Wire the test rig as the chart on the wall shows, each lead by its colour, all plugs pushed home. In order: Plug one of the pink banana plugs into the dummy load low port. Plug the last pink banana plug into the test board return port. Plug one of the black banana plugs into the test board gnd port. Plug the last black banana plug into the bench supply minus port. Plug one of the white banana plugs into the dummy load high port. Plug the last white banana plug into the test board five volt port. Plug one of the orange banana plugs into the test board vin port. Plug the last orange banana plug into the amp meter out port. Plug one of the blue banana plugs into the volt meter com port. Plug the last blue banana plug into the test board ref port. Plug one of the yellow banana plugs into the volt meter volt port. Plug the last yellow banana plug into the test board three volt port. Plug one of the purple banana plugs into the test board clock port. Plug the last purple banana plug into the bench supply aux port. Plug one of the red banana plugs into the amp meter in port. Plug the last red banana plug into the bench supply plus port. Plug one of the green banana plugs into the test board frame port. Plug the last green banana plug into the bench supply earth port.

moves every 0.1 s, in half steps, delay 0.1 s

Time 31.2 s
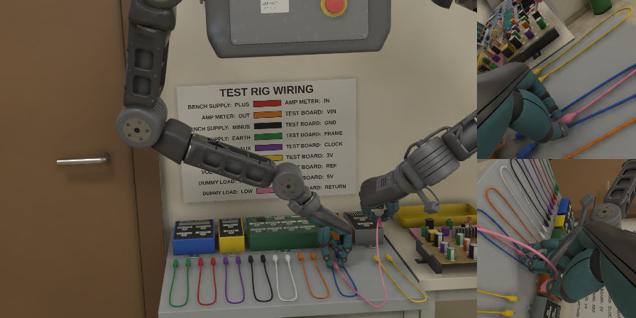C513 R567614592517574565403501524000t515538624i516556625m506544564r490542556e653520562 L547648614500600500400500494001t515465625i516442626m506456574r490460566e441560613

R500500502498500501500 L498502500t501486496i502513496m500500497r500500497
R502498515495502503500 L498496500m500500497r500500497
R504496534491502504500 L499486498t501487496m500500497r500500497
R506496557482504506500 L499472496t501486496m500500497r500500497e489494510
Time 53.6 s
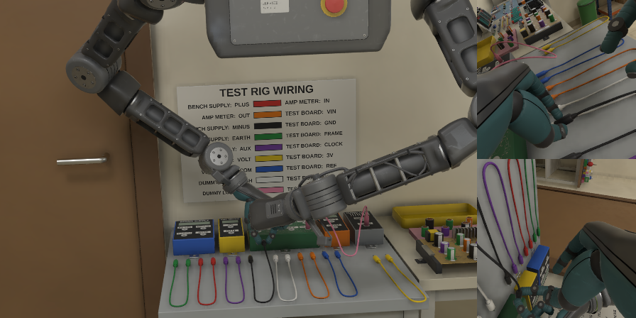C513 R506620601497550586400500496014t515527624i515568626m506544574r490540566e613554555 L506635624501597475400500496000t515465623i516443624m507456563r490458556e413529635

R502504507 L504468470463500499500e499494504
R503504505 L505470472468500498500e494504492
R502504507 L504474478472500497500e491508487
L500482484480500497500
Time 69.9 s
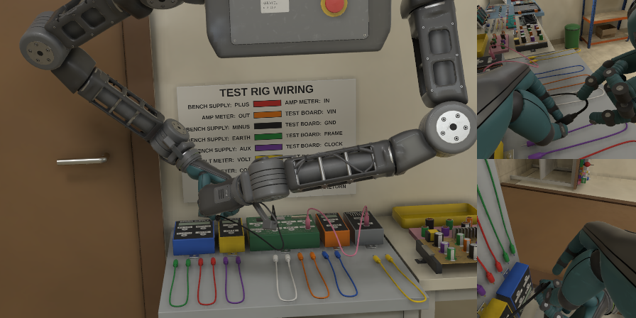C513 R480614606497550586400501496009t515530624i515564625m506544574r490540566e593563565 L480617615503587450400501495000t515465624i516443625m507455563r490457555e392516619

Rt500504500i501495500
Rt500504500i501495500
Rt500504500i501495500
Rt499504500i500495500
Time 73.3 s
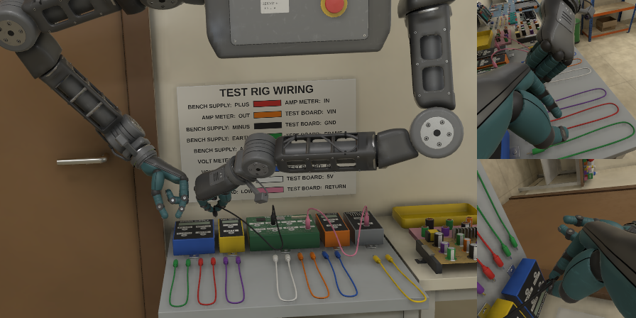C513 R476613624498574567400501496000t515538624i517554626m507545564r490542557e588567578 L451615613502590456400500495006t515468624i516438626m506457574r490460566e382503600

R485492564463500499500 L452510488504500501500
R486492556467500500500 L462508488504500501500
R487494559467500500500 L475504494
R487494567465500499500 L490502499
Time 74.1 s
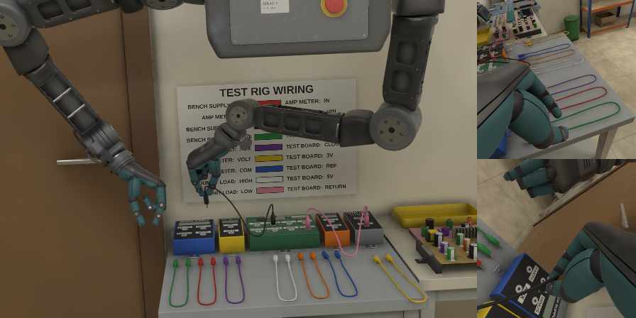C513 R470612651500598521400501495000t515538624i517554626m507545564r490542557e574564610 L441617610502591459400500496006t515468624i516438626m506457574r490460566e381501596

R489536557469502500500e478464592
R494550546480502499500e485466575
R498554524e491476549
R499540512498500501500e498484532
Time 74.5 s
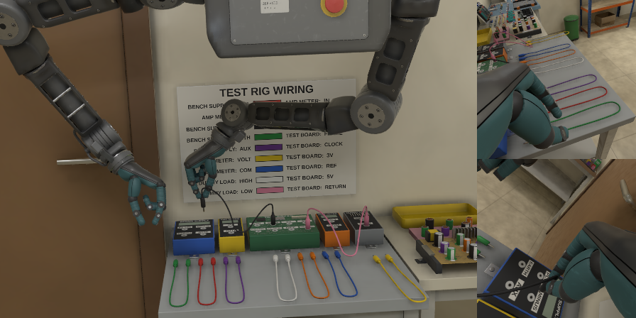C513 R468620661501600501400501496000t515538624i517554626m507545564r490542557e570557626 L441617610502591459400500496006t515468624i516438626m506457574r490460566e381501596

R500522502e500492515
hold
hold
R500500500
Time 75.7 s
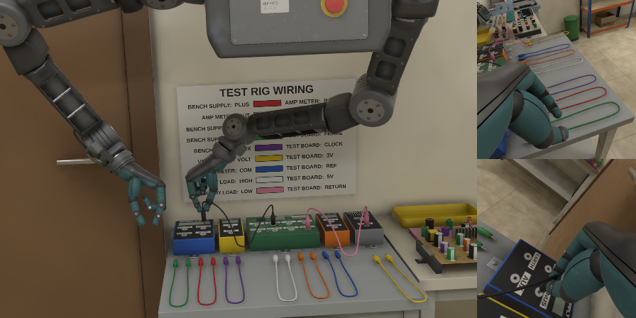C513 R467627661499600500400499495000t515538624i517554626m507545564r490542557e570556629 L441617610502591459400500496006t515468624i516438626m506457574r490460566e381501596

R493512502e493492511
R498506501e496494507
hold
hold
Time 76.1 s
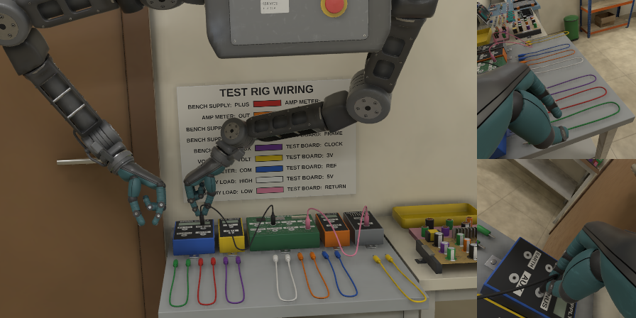C513 R466629661499600500400499495000t515538624i517554626m507545564r490542557e569554631 L441617610502591459400500496006t515468624i516438626m506457574r490460566e381501596

hold
hold
hold
R504514499e502498507
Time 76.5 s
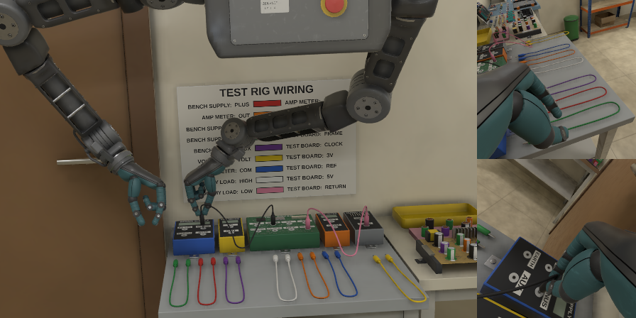C513 R466629661499600500400499495000t515538624i517554626m507545564r490542557e569554631 L441617610502591459400500496006t515468624i516438626m506457574r490460566e381501596

R509524498e505494512
R513528499e505494512
R511528497e500494508
R512532495e499496506
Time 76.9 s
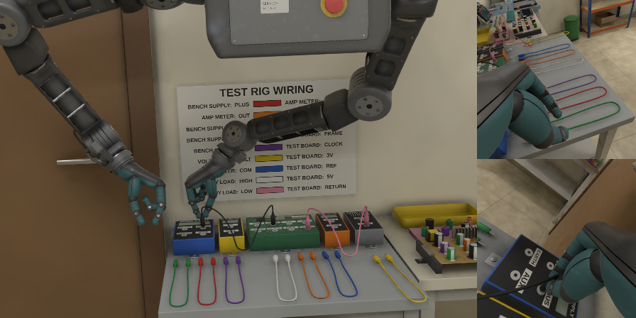C513 R467632662498600500400498496000t515538624i517554626m507545564r490542557e570553634 L441617611502591459400500496006t515468624i516438626m506457574r490460566e381501596

R514536493e498498501
R514532493t501507498i501492497m500499501r500500501e496500499
hold
hold
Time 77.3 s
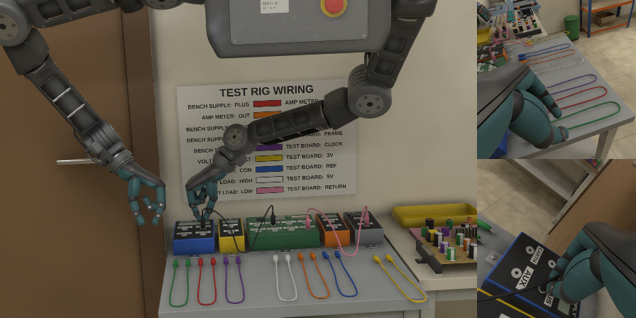C513 R467633662498600500400498495000t514537624i516554626m507544564r490542557e570552635 L441617611502591459400500496006t515468624i516438626m506457574r490460566e381501596

hold
R507512498t502506499i501494498m500500501r500500501e498496508
R500500498t502499500i500501499m500500502r500499504e497488518
R500498498t501492501i499509500m500499507r500498507e498488514
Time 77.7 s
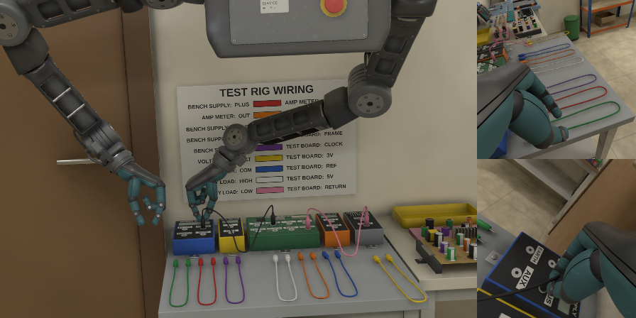C513 R467633662499600500400499495000t514537624i516555625m507544566r490542559e570551637 L441617610502591459400500496006t515468624i516438626m506457574r490460566e381501596

R500494500t501490500i499512500m500500505r500498507e500492506
R498470501t500491500i499511500m500500503e511498505
R498440501i499505500m500500502e525498508
R500418485504500501500t500498500
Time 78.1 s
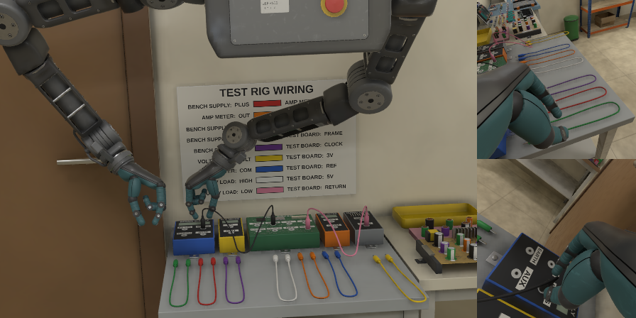C513 R467628662499600500400499495013t515527624i515567625m507544571r490540566e572550638 L441617610502591459400500496006t515468624i516438626m506457574r490460566e381501596

R502414461508500500500m500500502
R503440424516500500500m500500502
R504470398525500500500
R504490381529500499500
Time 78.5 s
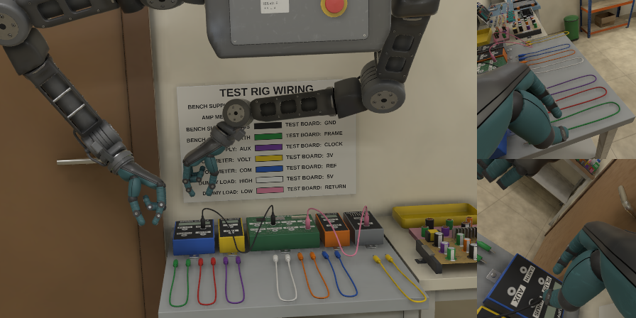C513 R467614652498600509400499495014t515526624i515567625m507543573r490540566e581553636 L441617611502591459400500496006t515468624i516438626m506457574r490460566e381501596

R504494381531500500500
R503496383531500500500
R503496383531500500500
R503496383531498500500
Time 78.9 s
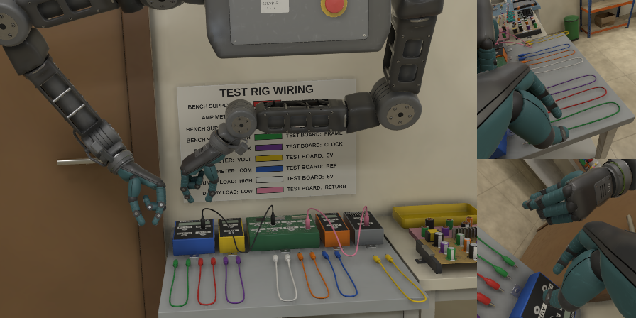C513 R468612627498595530400500496014t515526624i515567625m507543574r490540566e583561621 L441617610502591459400500496006t515468624i516438626m506457574r490460566e381501596

R505494386531498500500
R512496388533500500500e497520431
R526496393531500502500e504516437
R550498420529500501500e528510456 L508502500502500500500
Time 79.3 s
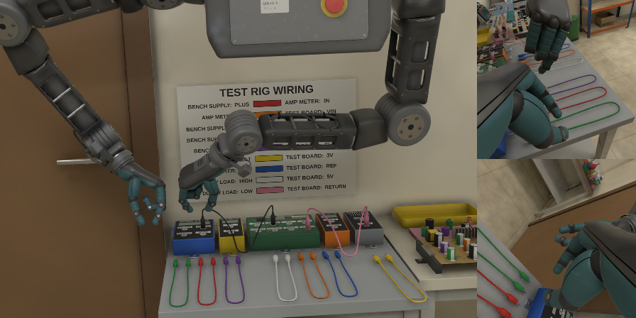C513 R471610601497585552400500495014t515526624i515567625m507543574r490540566e583566606 L441617610502591459400500496006t515468624i516438626m506457574r490460566e381501596

R575500451527500499500 L522502504504500501500
R592500480529500499500 L549502511506500500500
R599502494529500501500 L575502515510500501500
R605504500529500499500e582484509 L593502518512500501500
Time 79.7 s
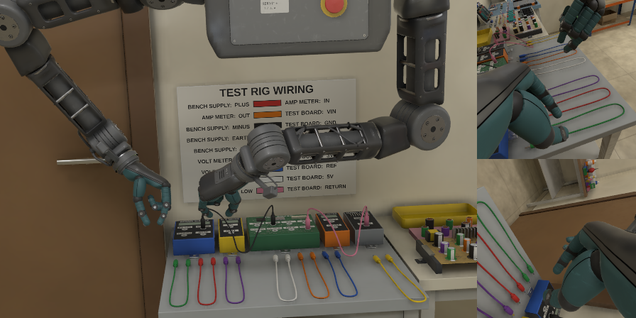C513 R489609595497573568400500496014t515526624i515567625m507543574r490540566e597565602 L450618612501593463400500496006t515468624i516438626m506457574r490460566e382503599

R611504504529500499500e582478511 L598502519512502501500
R613504504531500500500e582474509 L598502521513502499500
R609510503531500500500e575474505 L598502521513500499500
R589524506523500500500 L587502516513500499500
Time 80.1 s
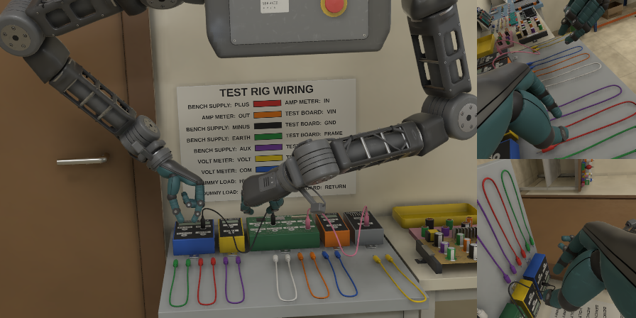C513 R509609596497559581400501495014t515526624i515567625m507543574r490540566e614560604 L468618616501596470400500497006t515468624i516438626m506457574r490460566e386510610

R563538510515500500500 L573502515510500501500e530524553
R532538510508500500500 L559502513508500500500e527518546
R511530507 L553500512508500500500e526522534
R500516502 L569502512510500501500
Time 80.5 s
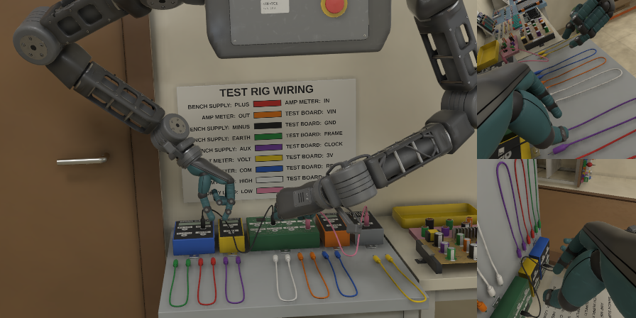C513 R521616598496550586400501495014t515526624i515567625m507543574r490540566e618558605 L483619620501597477400500497006t515468624i516438626m506457574r490460566e392514619

R500506500 L595504516512502501500
L610504520515502500500
L609506524515500500500
R498500500 L601522524515500500500
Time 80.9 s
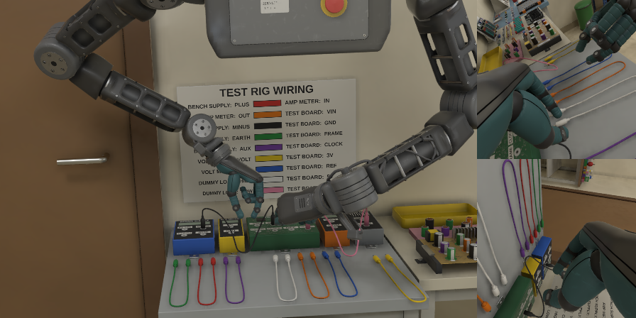C513 R521617599497550586400501495014t515526624i515567625m507543574r490540566e618558605 L503619623501599486400500498006t515468624i516438626m506457574r490460566e403527625

L591540523516500500500
L563562520514500502500
L531574514512500501500
L507564512510500501500
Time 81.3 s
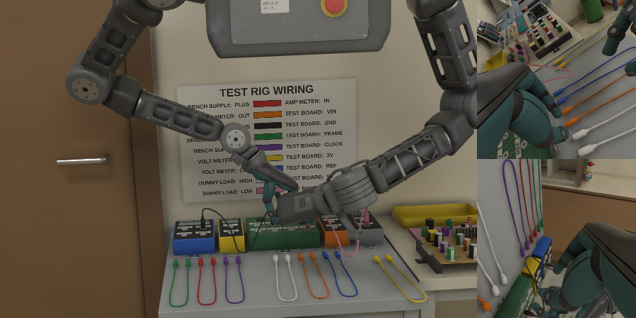C513 R521617598497551586400501495014t515526624i515567625m507543574r490540566e618558605 L519629628499600496400499498006t515468624i516438626m506457574r490460566e416540626

L499546506506502500500
L498524501504502499500
hold
L500500500
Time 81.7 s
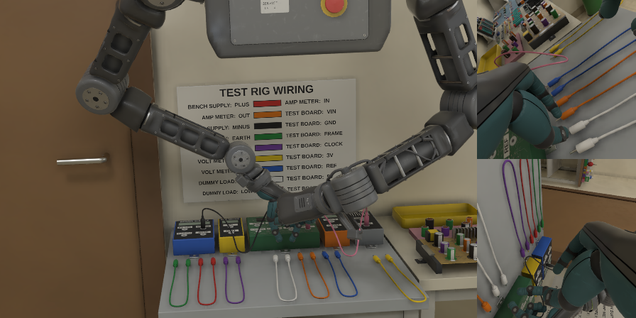C513 R521617598497551586400501495014t515526624i515567625m507543574r490540566e618558605 L519637630500600500400500499006t515468624i516438626m506457574r490460566e418543625

hold
hold
hold
L505524495
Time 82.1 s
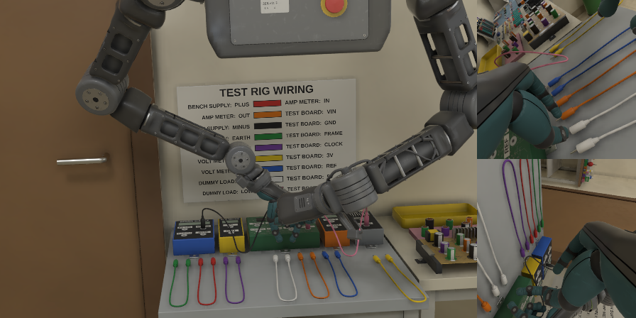C513 R521617598497551586400501495014t515526624i515567625m507543574r490540566e618558605 L520637630500600500400500499006t515468624i516438626m506457574r490460566e418543625

L510546492
L510548492
L504538499
L500526502
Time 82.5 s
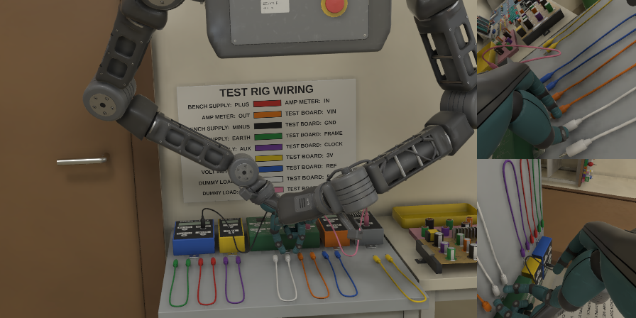C513 R521617599497551586400501495014t515526624i515567625m507543574r490540566e618558605 L521647629500600500400500499006t515468624i516438626m506457574r490460566e423547624

L500516500
L500508500
Li499499500
Li499498500
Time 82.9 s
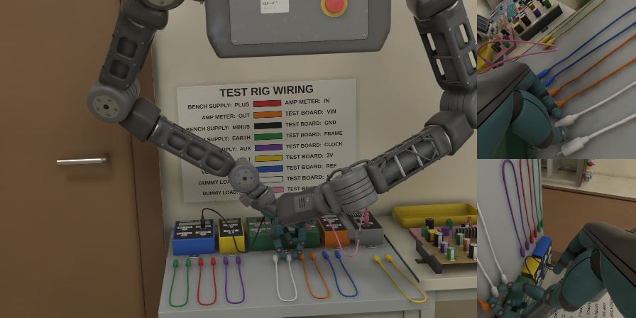C513 R521617598497551586400501495014t515526624i515567625m507543574r490540566e618558605 L521648629500600500400500499005t515468624i516439625m506457574r490460566e424547624

hold
Li499497500
Lt500496500i500503500
hold
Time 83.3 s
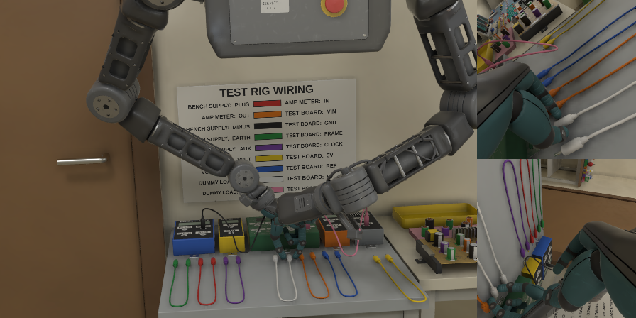C513 R521617598497551586400501495014t515526624i515567625m507543574r490540566e618558605 L521648629500600500400500499004t515467624i515439625m506456575r490460566e424547624

Lt500495500
Lt500496500i500505500
Lt500499500i500501500
Lt501496498i501505498m500500499
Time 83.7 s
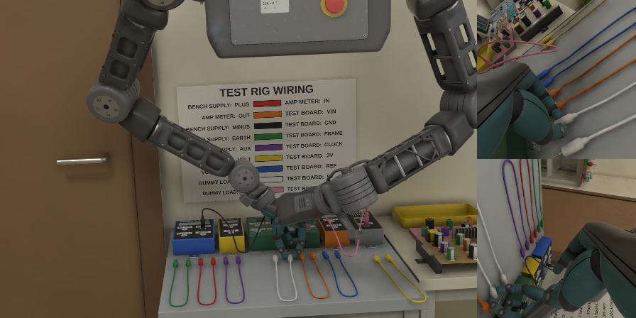C513 R521617598497551586400501495014t515526624i515567625m507543574r490540566e618558605 L522648629501600500400501499001t515465625i516441626m506457575r490460566e424547624

Lt501491497i501509497m500500497r500500497
Li501509497
L496502499t501491497i502509497m500500497r500500497
R500502502 L496492499t501491497i502509497m500500497r500500497
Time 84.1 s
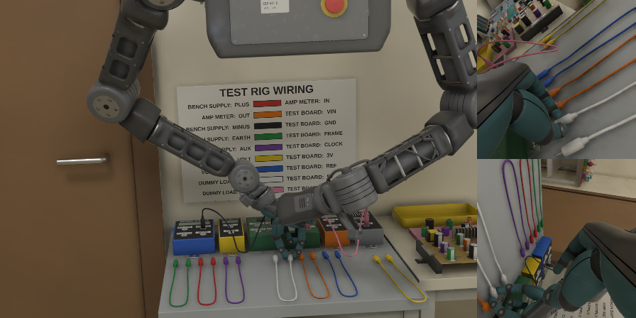C513 R521617599497551586400501495014t515526624i515567625m507543574r490540566e618558605 L522648629500600500400500499000t515464624i516442625m506456572r490460563e424547624

R501504504 L496478499498500501500m500500497
R502506507 L499464498492500500500i501509497m500500497r500500497
R504506509 L502458492484500500500
R504506509 L501458488473498499500m500500497r500499497
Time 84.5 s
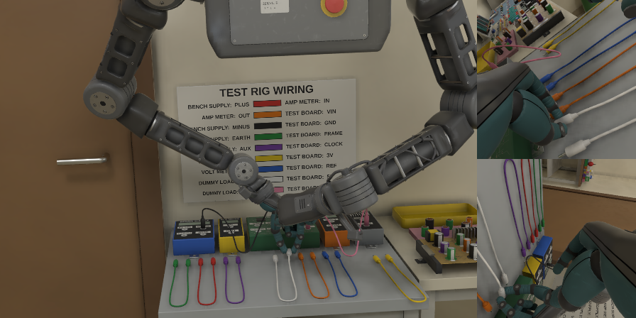C513 R521618600497551586400501495014t515526624i515567625m507543574r490540566e618558605 L521641627500600492400500499000t515464624i516442625m506456568r490460559e422544627

R504506507 L502462484468498498500e510456558
R502506509501502502500 L503464482467498500500m500500497e514456557
R502506509 L502466478467496500500m500500497r500499499e514460549
R502508507 L500466475465496499500e510470534
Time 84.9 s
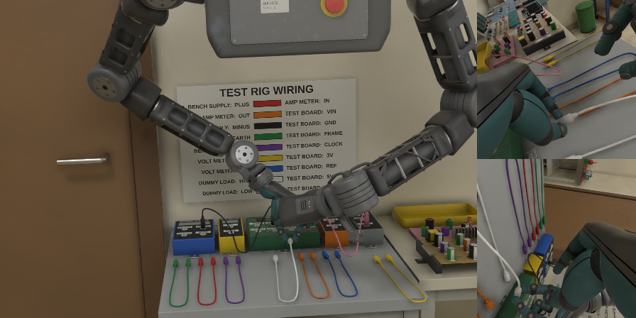C513 R522620601497550586400500496014t515526624i515567625m507543574r490540566e618558606 L521634623501596472400500497000t515464624i516442625m507456564r490459557e424535638

R504508507 L502468476465498499500e502486515
R504506507 L504472478469498498500m500499499r500499499e496500499
R503504505 L503478482476498498500
L501486490485498500500
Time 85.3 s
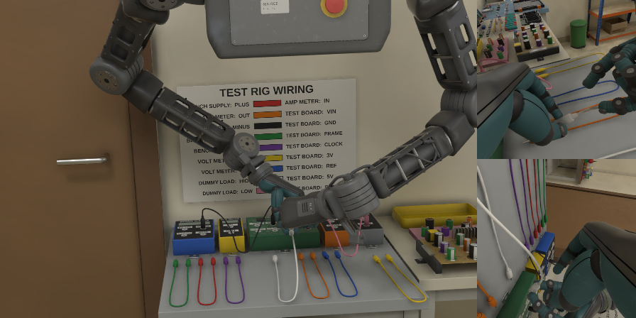C513 R522621603497550587400500496014t515526624i515567625m507543574r490540566e619558607 L522627617502587451400500496000t515464624i516442625m507455563r490457556e424534640

hold
hold
hold
R499502504t500501500i500499500
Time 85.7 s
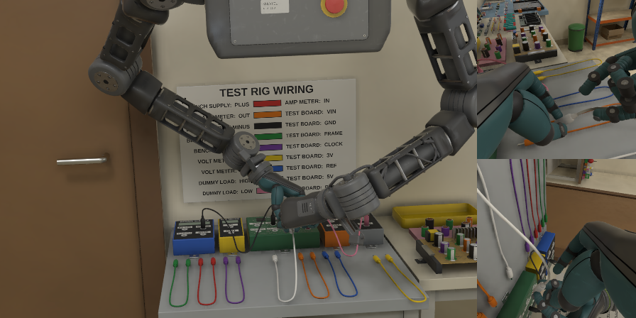C513 R522621603497550587400500496014t515526624i515567625m507543574r490540566e619558607 L522627617502587450400500495000t515464624i516442625m507455563r490457556e424534639

R494514523t500505500i500495500
R491526543
R493520535t500504500i501495500 L500500500
R497508514t500504500i501495500
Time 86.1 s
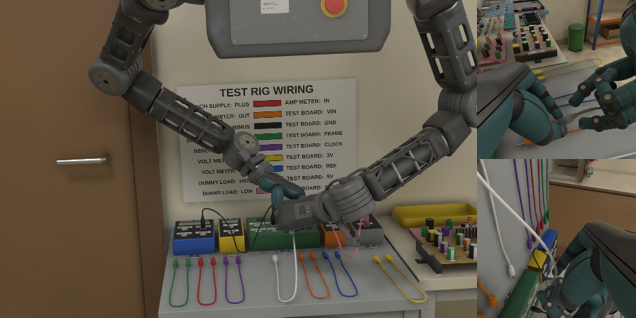C513 R521625609497550587400500496007t515531624i515563625m507543574r490540566e618558609 L522627617502587450400500495000t515464624i516442625m507455563r490457556e424534639

Rt500504500i501495500
Rt500504500i500495500
Rt500504500i500495500
Rt500504500i500495500
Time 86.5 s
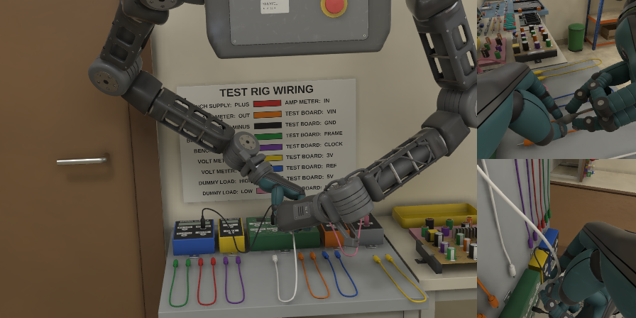C513 R521625609497550587400500496000t515535624i516556626m507543574r490540566e617558609 L522627617502587450400500495000t515464624i516442625m507455563r490457556e424534639

Rt500504500i501494500
Rt500503499i501496499
Rt501507497i502492496m500500497r500501498
Rt501508497r500500497
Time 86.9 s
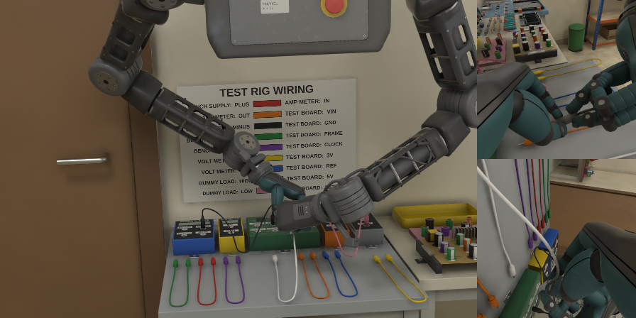C513 R521625609497550587400500496000t515536624i517554626m507543573r490540566e617558609 L522627617502587450400500495000t515464624i516442625m507455563r490457556e424534639

Rt501509497i501491497m500500497r500500497
Rm500500497r500500497
Rm500500497r500500497 Lt501493498i501507498
Rm500500497r500500497 Lt500498499i500502499
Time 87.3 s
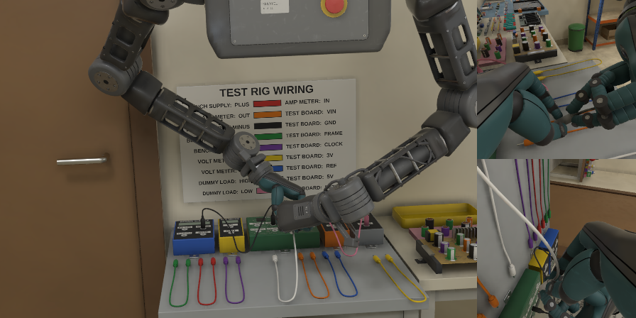C513 R521625609497550587400500496000t515537624i516554626m507544569r490540561e617558609 L522627617502587450400500495000t515464624i516442625m507455563r490457556e424534639

Lt500501500i500499500
Rm500500497r500501497 Lt500503500i500497500
hold
hold
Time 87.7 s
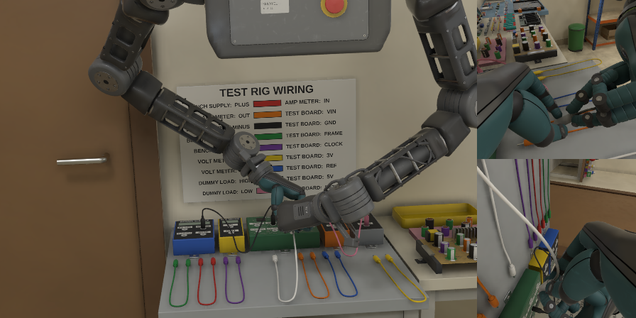C513 R521625609497550587400500496000t515537624i516553626m507544565r490541558e617558609 L522627617502587450400500495004t515466624i516439625m507455563r490457556e424534639

Rm500501498r500501499 Lt500501500m500500501r500500501
Lt500501500m500501505r500501505
R501498496 L500498502t500502500i499499500m500501504r500503506
R501488482492504500500 L500496502m500501507r500502507
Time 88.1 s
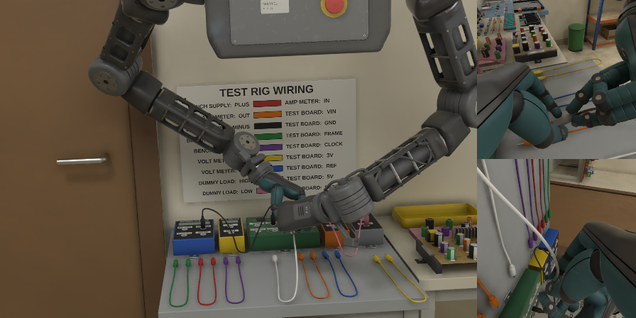C513 R521625609497550587400500496000t515537624i516553626m507545564r490542557e618558609 L522627617502587450400500495005t515468624i516438625m507456566r490459560e424534639

R502478468483508502500e506498491 L498492501504500499500m500500504r500501505
R505476466481508501500 L492474508515502500500m499499504r500500504
R507478473484506500500 L483458518525504500500m499500502
R513480481485508500500 L468464535531504502500m500500502
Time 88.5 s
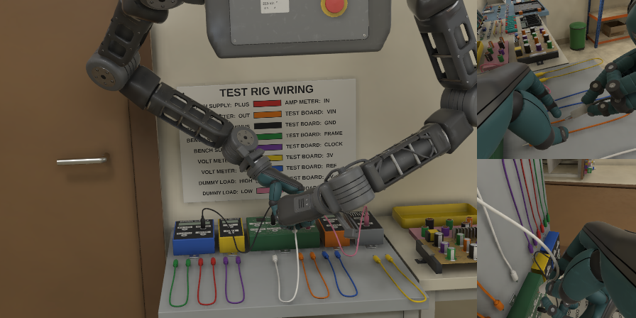C513 R522620602501560580400500501000t515537624i516553626m507545564r490542557e620557607 L520622620502591459400500496007t515468624i515438625m506456571r490460566e421528642

R519480484485508500500 L458488543533504500500m500500502
R526480488485508500500 L463524540533504500500m500500502
R529480493485508500500 L476552531533504500500
R530482497485506500500 L487566517533504500500m500500501
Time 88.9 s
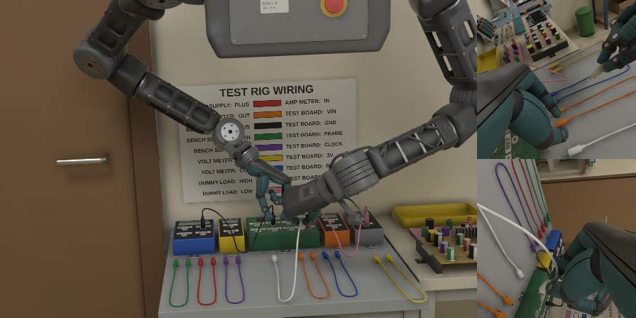C513 R527617600505568573400500507000t515537624i516553626m507545564r490542557e625554605 L513626628501598481400500499006t515468624i515438625m506456574r490460566e415526639

R527486499487506501500 L494566509531504502500
R520490501491506502500 L497552505524504502500
R514494502494504500500 L499536504516502500500
R508496502 L499518504
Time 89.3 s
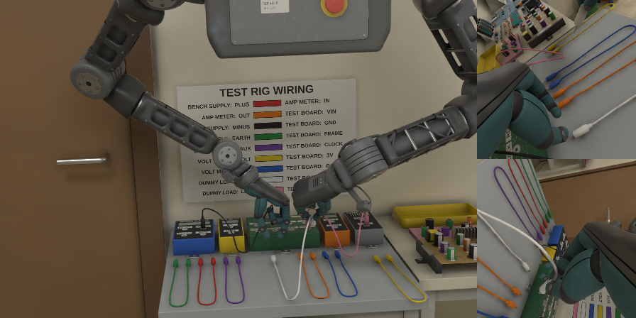C513 R532614599507574567401500511000t515537624i516553626m507545564r490542557e630551605 L512637630500600498400500502006t515469624i515438625m506456574r490460566e415536630

L500508502504500499500
L501500502
hold
hold
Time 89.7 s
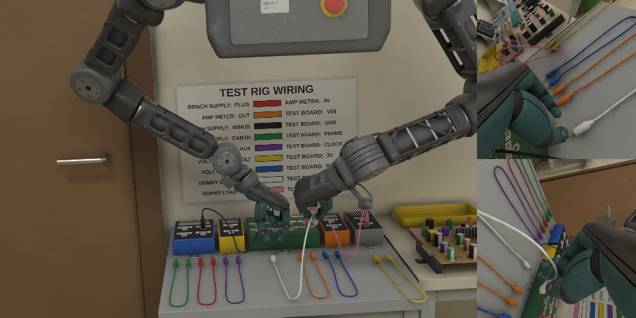C513 R532614600507574567401500511000t515537624i516553626m507545564r490542557e630551605 L512638631500600500400500502006t515469624i515438625m506456574r490460566e415537629

L499504498
L497522489500496502500
L495542480500494502500
R500500498498500501500 L498546483
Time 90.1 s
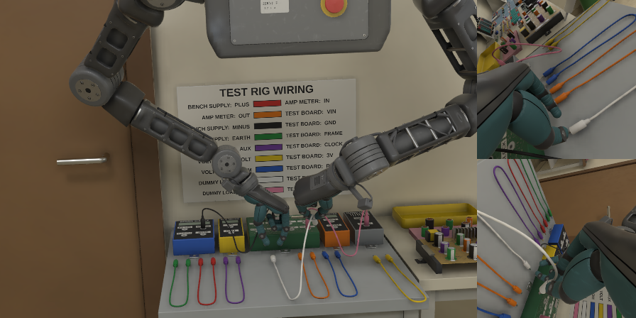C513 R532614600507574567401500511000t515537624i516553626m507545564r490542557e630551605 L511642629500600500400500499006t515469624i515438625m506456574r490460566e415540626

L500538494500498500500
R500500502500500500500 L501524502
L500516500
hold
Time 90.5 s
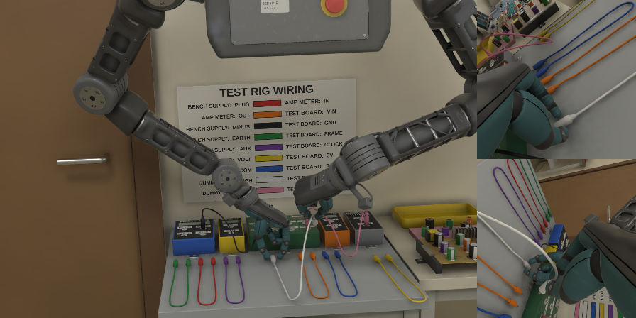C513 R532614599507574567401500511000t515537624i516553626m507545564r490542557e630551606 L512648628500600500400500499006t515469624i515438625m506456574r490460566e418543625

L500504500
L498504500
hold
hold
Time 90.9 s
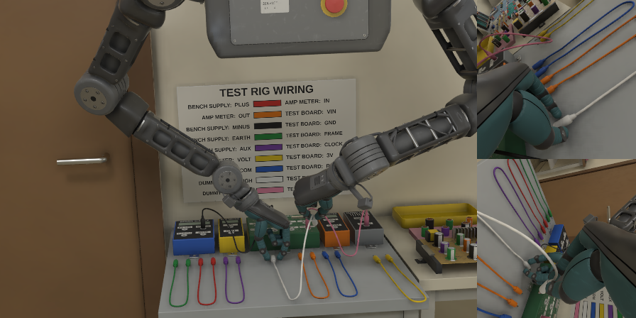C513 R532614599507574567401500511000t515537624i516553626m507545564r490542557e630551605 L512648628500600500400500499006t515469624i515439625m506456574r490460566e418543625

Lt500498501i500502501
Lt500497501i500504501
Lt500496500i500505500
Lt500494500i501507500
